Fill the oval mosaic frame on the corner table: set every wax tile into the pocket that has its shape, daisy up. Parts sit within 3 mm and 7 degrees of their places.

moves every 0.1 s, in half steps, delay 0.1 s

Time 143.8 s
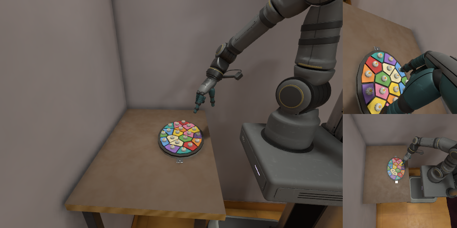C528 R531576409500600500417500444058t513490603i513585605m506536562e589483376

done
